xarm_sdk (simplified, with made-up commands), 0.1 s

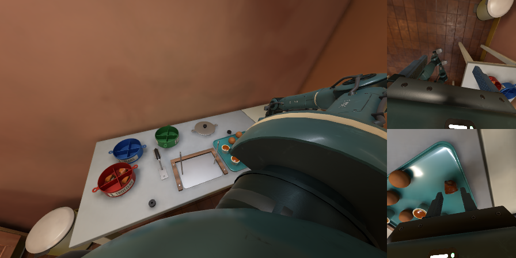R 187 -711 50, 0 0 -100, -59 -81 0, 42. L 355 339 238, -1 0 -100, 86 -52 -1, 110. Base. Head -44 42. Camera 89 -59 572, 53 -52 -67, -70 -71 0
right.set_servo_cartesian([186.9, -710.9, 50.1, -180.0, -0.3, -36.2])
right.set_gripper_position(328)
left.set_servo_cartesian([354.9, 339.2, 237.5, -179.7, 0.1, 58.9])
left.set_gripper_position(850)
base.move(0.0, 0.0, 0.0)
head.move(-44.4, 41.7)

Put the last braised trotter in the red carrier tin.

right.set_servo_cartesian([187.7, -711.5, 37.1, -180.4, -0.2, -35.2])
head.move(-44.2, 41.7)
